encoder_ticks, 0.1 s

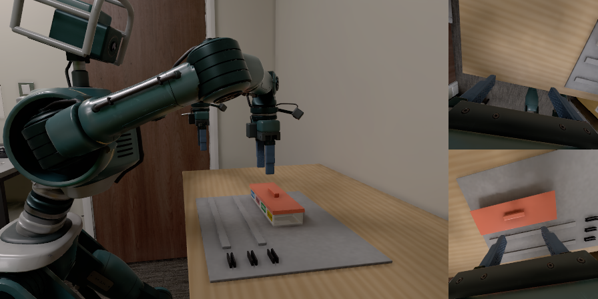R joints 112 21 -102 88 -70 87 -116, 478 -63 134, 1 -1 -100, -1 -100 1, 72. L joints 102 70 -80 125 -74 105 -123, 344 282 146, 0 0 -100, 0 -100 0, 110. Torso joints 267. Base. Camera 258 -800 305, 15 98 -16, 99 -16 -2
3321,2287,886,3044,1248,3042,730,72,3204,2844,1143,3466,1204,3244,650,110,267,0,0,2048

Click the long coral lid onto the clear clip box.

3366,2358,903,3149,1277,3065,768,72,3204,2844,1144,3465,1205,3245,650,110,267,0,0,2048
